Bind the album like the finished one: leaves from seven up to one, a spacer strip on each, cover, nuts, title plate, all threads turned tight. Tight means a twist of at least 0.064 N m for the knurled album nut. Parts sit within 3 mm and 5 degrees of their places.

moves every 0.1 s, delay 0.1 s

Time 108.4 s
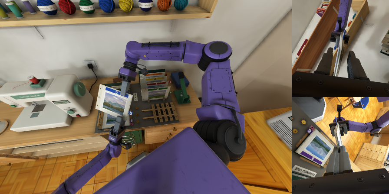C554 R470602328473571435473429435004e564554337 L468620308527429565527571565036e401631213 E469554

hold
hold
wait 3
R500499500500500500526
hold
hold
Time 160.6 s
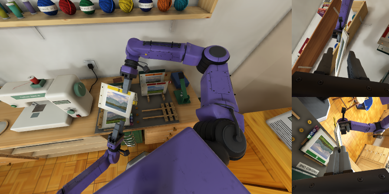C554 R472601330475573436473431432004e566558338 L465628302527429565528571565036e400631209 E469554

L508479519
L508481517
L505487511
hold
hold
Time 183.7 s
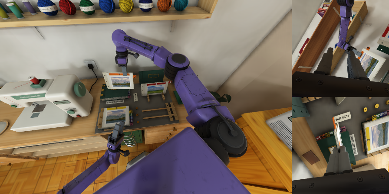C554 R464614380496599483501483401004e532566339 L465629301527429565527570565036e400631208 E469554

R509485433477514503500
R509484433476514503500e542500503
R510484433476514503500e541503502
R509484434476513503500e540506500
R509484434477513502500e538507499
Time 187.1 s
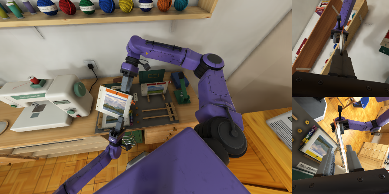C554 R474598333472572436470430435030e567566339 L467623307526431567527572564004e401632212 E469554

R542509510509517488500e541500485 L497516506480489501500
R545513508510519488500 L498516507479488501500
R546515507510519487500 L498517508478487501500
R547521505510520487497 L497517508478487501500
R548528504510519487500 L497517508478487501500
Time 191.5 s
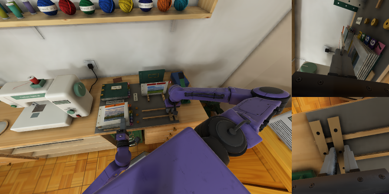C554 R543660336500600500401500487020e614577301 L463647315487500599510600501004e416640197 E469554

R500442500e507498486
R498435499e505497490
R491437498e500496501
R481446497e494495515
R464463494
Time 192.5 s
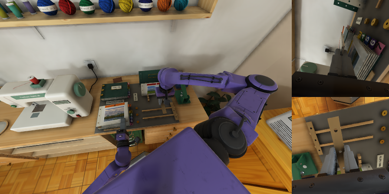C554 R522631333501600500401501487020e604573316 L464647315487500599510600501004e416640197 E469554

R426501487
R425502487
R425504488
R425507488e423498526
R426511488e425504519
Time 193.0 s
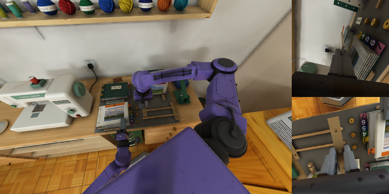C554 R493631329501600500401501487020e576569336 L464646315487500599510600501004e416640197 E469554

R426515488e424509512
R427518488
R427520488
R427520488e429513494
R428519489e432514488
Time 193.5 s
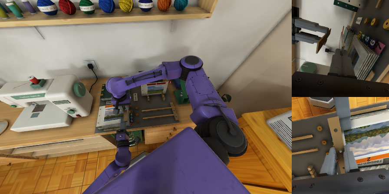C554 R465637325501600500401501487020e545570341 L464647315487500599510600501004e416640197 E469554

R435518490e438514484
R445515491e448513483
R463510494
hold
hold
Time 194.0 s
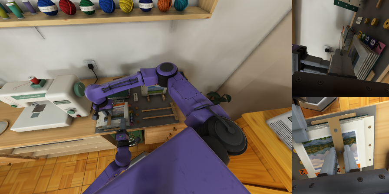C554 R441643321501600500401501487020e522576336 L464647315487500599510600501004e416640197 E469554

R498501501500500501500
hold
hold
L500502500
L500504500
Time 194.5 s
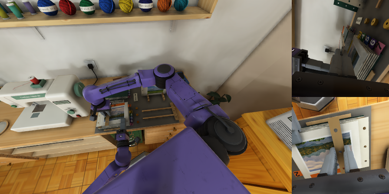C554 R439644321500600500401500487020e520576335 L464647315487500599510600501004e416640197 E469554

L501508500
L500510500
L500511500
L500510500
L500507500
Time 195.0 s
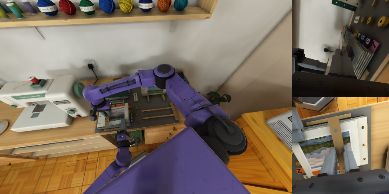C554 R439644321500600500401500487020e520576335 L464650315487500599510600501004e416640197 E469554

hold
hold
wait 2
L500502500
L500505500
L500505500
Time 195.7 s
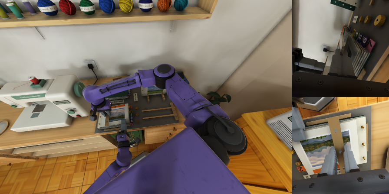C554 R439644321500600500401500487020e520576335 L463652315487500599510600501004e416640197 E469554

L501504500500500500510
hold
hold
L500501500
hold
L502500499
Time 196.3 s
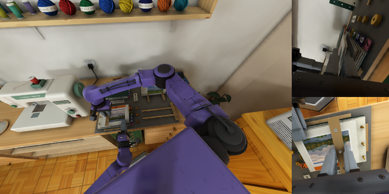C554 R439644321500600500401500487020e520576335 L464653315487500599510600501014e417640197 E469554

L506500499
L516500498
L526500497
L534499495
L537499491
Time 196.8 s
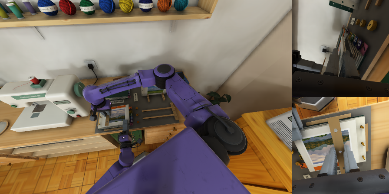C554 R439644321500600500401500487020e520576335 L469654314487500599509600501014e421642198 E469554

L534498481
L527497473
L518497473
L510497480
L504498489
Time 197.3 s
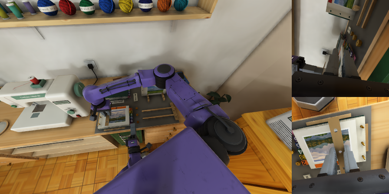C554 R438644321500600500401500487020e520576335 L480653306487500599510600501014e426643195 E469554

hold
hold
L500500499
hold
hold
R493501501
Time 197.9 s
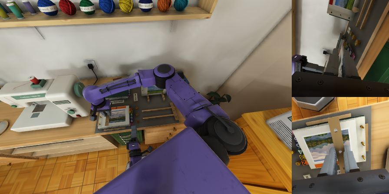C554 R439644321500600500401500487020e520576335 L481652304487500599510600501014e426643194 E469554

R484503502
R470506502
R460508503e463510479
R459511503e462514476
R464513503 L500500500
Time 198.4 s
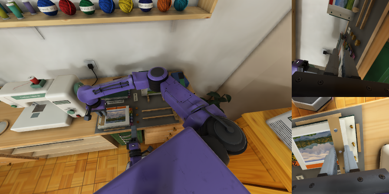C554 R429646322501600500401501487020e513577331 L481652304487500599510600501014e426643194 E469554

R477516502
R488518501
R495518501
R498516501
R499514500
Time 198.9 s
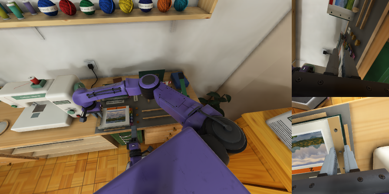C554 R422653322500600500401500487020e504583325 L481653304487500599510600501014e426643194 E469554

R500512499
R500510500
hold
hold
R500501500
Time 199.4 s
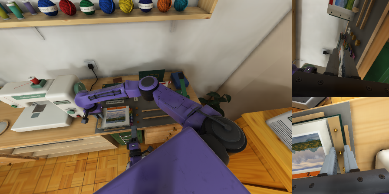C554 R422657322500600500401500487020e504585324 L481653304487500599510600501014e426643194 E469554

hold
hold
R500500500500500500510
R500500500500500500508
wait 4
R501496500
R501488500e502497503
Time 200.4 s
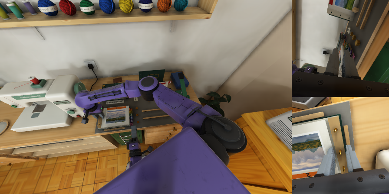C554 R421657322500600500401500487028e504585324 L481653304487500599510600501014e426643194 E469554

R507477504500497500488e509491509
R518468510500493500500e522485518
R532463517500487500500e535481526
R545464523500481500500e545482530
R554466528500477500500e554486530
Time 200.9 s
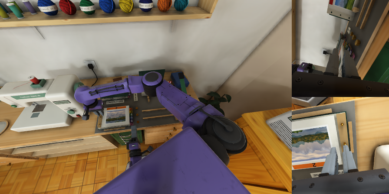C554 R428646326500600500402500479016e513579331 L481652304487500599510600501014e426643194 E469554

R558467530499475500500e558488527
R560468531500475499500e561487523 L499497499502501500522
R560467531500475499500e561488518 L496491498505502500500
R561468531500475499500e560490513 L491480497509505500500
R561467531500474499500e560492509 L487469495515508500500
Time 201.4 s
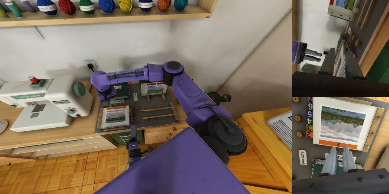C554 R448634336499600500413499451016e532574339 L480651304488498599510599503036e425643194 E469554

R561470531500474499500e560491504 L484464494518510500500
R561472531500474499500e557495501 L483464494521512500500
R561478531500474499500e556498497 L483469495522513500500
R561485532500474499500e555502494 L484476497522513499500
R562494532500474499500e553505491 L486483498522513499500
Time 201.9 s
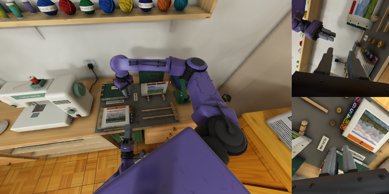C554 R472623348499600500435500424016e556572341 L474639302501475597512596525036e411638195 E469554

R563498533500474499500e551507488 L487485500523513499500e483493511
R563500532499474499500e549508485 L487487500523513500500e483490519
R563501532500474499500e546507483 L487487499523514500500e489492516
R562501532500474499500e543505482 L487488498522513500500e487490523
R562502532500474499500e540504480 L487489498521513499500
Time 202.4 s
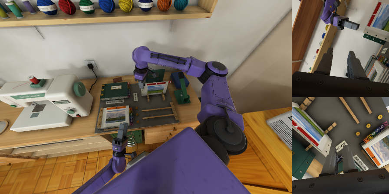C554 R496621361499600500466500406016e576575336 L469632302517447583519584550036e402633201 E469554

R562501532500474499500e536503480 L489491498518511499500
R562501532500474500500 L492493499513508500500
R556501529500477500500
R546501523500481500500
R532500516501486500500
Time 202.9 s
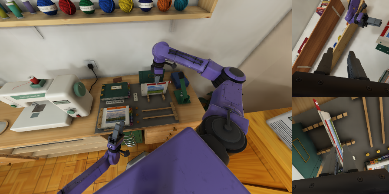C554 R521622374500600500501500400016e591576328 L465629301527430566527571564036e400631208 E469554

hold
hold
R503500501500499499500
hold
hold
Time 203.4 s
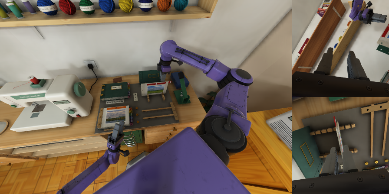C554 R529622378500600500513500401016e594575326 L465629301527429565528571565036e400631208 E469554

hold
R499505500
R499512500
R500521500
R500526499
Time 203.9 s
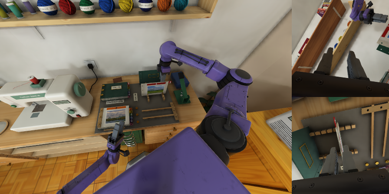C554 R529624378500600500513500401016e594576326 L465629301527429565528571565036e400631208 E469554

R501524499
R500518499
R500511500
hold
hold
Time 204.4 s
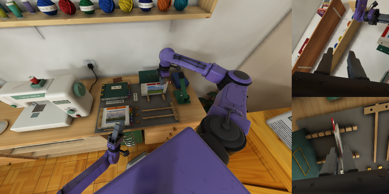C554 R529632378500600500513500401016e594577326 L465629301527429565528571565036e400631208 E469554

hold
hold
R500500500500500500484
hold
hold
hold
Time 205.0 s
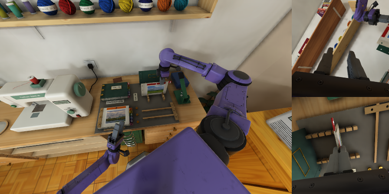C554 R529632378500600500513500401004e594577326 L465629301527429565528571565036e400631208 E469554

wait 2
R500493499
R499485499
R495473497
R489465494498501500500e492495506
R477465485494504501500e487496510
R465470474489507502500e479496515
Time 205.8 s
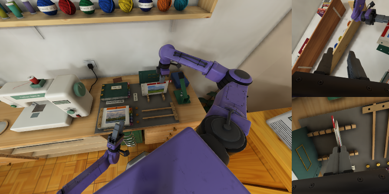C554 R527625377500600500512500401005e594576326 L465629301527429565528571565036e400631208 E469554

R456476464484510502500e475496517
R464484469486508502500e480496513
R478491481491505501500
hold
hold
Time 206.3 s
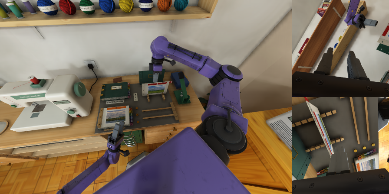C554 R515616367497599484503484401000e587575331 L465629301527429565528571565036e400631208 E469554

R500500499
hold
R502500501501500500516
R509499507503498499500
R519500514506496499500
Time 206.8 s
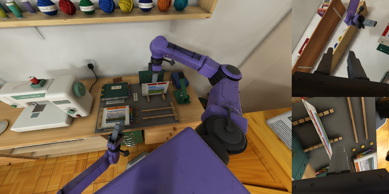C554 R514616366497599483502483401002e586574331 L465629301527429565528571565036e400631208 E469554

R532505523510493499500
R540512529513492498500
R540517528512493498500
R532517522509495498500
R520512514
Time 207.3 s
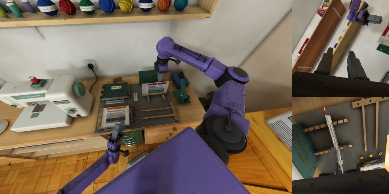C554 R525619375499600495510495401016e592575327 L465629301527429565528571565036e400631208 E469554

R509506507503498500500
hold
hold
hold
R500500500
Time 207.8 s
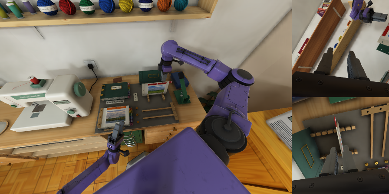C554 R530622378500600500513500401016e595575325 L465629301527429565528571565036e400631208 E469554

R500502500
R500506499
R500513499
R500521498
R500526499
R500524499
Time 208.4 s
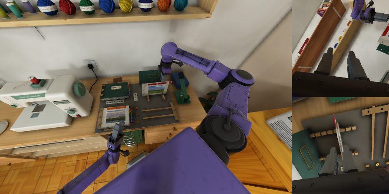C554 R530625378500600500513500401016e595576325 L465629301527429565528571565036e400631208 E469554

R500517499
R500510499
hold
hold
hold
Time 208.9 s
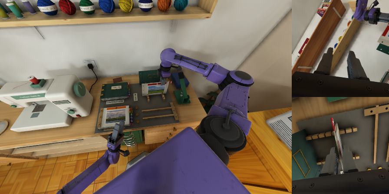C554 R530632378500600500513500401016e596577325 L465629301527429565528571565036e400631208 E469554

R500500500500500500484
hold
hold
hold
hold
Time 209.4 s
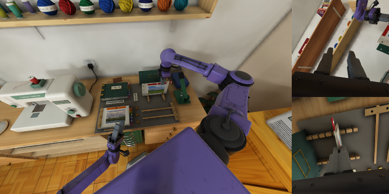C554 R530632378500600500513500401004e596577325 L465629301527429565528571565036e400631208 E469554

hold
R500493500e498503501
R499485499
R495473498499501500500
R489466494498501500500
R476465484494504501500
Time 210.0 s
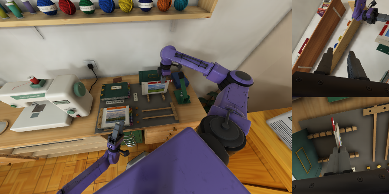C554 R529627377500600500512500401004e595577325 L465629301527429565528571565036e400631208 E469554

R464469474489507501500
R455475464484510502500
R449479457480512502500e471496518 L499500500
R447481453479513503500
R446482452478513503500
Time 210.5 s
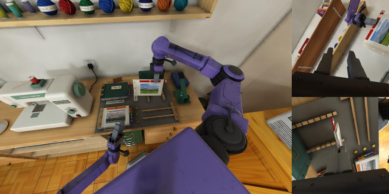C554 R514616366497598482501482402004e588574330 L465629301527429565528571565036e400631208 E469554

R445483451478514503500
R445483451477514503500e472497513
R445482451477514503500e472499510
R445482452477514503500e473502510
R444482452478514503500e473503509
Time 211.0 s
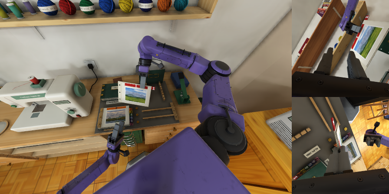C554 R492610346487589455485454413004e576573336 L464629301527429565528571565036e400631208 E469554

R445482453478514503500e474505508
R449483458480513504500e478506506 L500499501
R457485465483511503500e480506505 L501497502
R471490477488507503500 L504490508
R485494487 L507483515
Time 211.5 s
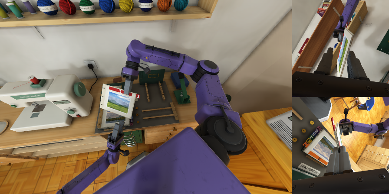C554 R473603330475573437473432432004e566574339 L465628301527429565528571565036e400631208 E469554

L509479519
L509479519
R500500500 L506484514
hold
hold
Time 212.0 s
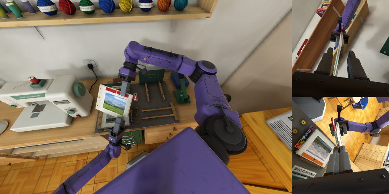C554 R470602328473570434473429435004e565575340 L467621308527429565528571565036e400631212 E469554

hold
hold
L501500500500500500464
hold
hold
hold
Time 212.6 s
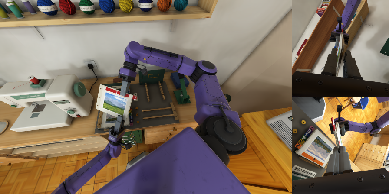C554 R470602328473571435473429435004e565575340 L468621308527429565528571565004e400631213 E469554

hold
hold
R500500500500500500526
hold
hold
hold
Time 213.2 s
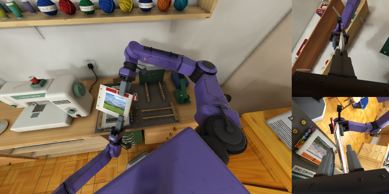C554 R470602328473571435473429435030e565575340 L468621308527430566528571565004e400631213 E469554

R501497502
R502492506 L499500499
R507487512501501499500 L498503497
R513483518501502499500 L497507496498499500500
R522485520503506496500 L497511497494496500500
R533493518505510493500 L497513501488493501500
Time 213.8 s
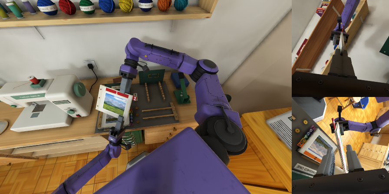C554 R472599331473571435472430435030e565573339 L467622308527430566527571565004e400631212 E469554

R542502513507514490500e540494487 L497515504483490501500
R548509510509517489500e548498482 L498515506480488501500
R551513509510519488500e550499478 L498516507479488501500
R552516509510519487500e547498476 L498516508478488501500
R553521507510519486497e546500473 L497517508478487501500
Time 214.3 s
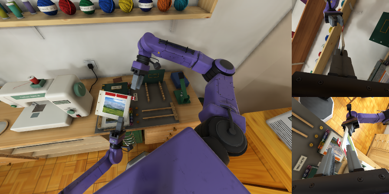C554 R490600337470581450449442436030e584570332 L466628310516449584518586548004e401633204 E469554

R554527504510519486500e546502469 L497517508478487501500
R555534501510520486500e545506466 L497517507478487501500
R556539500510520487500 L497517506478487501500
R556542499510520487500 L497517506478487501500
R556543499510520487500 L497517506478487501500
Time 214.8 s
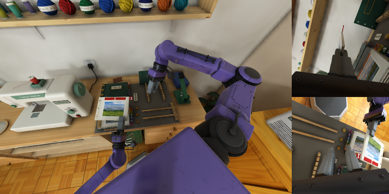C554 R509610338474591467426460446027e599572322 L464634313502474597512596525004e407636199 E469554

R557543499510520486500 L497519505481489501500
R557543498509520486500 L498522503485492500500
R558543498509519486500 L499523501490495500500
R557543498510519486500 L499521500
R555543498510519487500 L500516500
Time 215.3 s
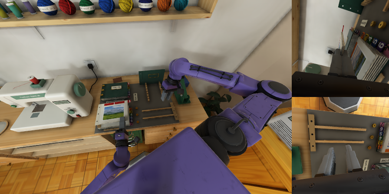C554 R532628338485598486408481465027e613574304 L463642314488498599509600503004e415640197 E469554

R551544498509518488500
R542546498507514490500
R528549499505509493500
R515544499
R506532499
